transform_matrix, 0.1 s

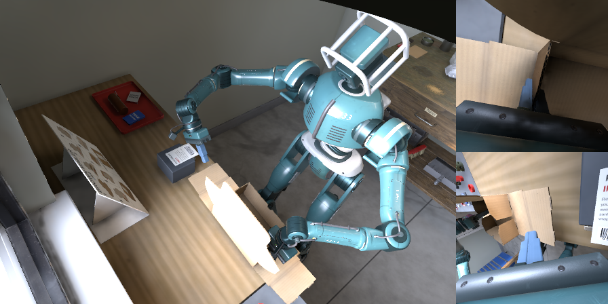R 517 -203 993, -2 60 -80, 3 -80 -60, 0. L 533 195 873, 18 -17 -97, -1 -98 18, 3. Base. Camera 1053 437 1957, -48 -47 -74, -77 62 11
right matrix: 0.999 0.034 -0.022 0.517 0.040 -0.797 0.602 -0.203 0.003 -0.602 -0.798 0.993; gripper: 0.000
left matrix: 0.984 -0.008 0.181 0.533 0.025 -0.984 -0.175 0.195 0.179 0.176 -0.968 0.873; gripper: 0.003
base: 0.000 0.000 0.000

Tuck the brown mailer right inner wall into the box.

right matrix: 1.000 0.008 -0.024 0.518 0.024 -0.636 0.772 -0.223 -0.010 -0.772 -0.636 0.952
left matrix: 0.987 -0.003 0.161 0.532 0.044 -0.957 -0.286 0.196 0.155 0.290 -0.944 0.865; gripper: 0.000
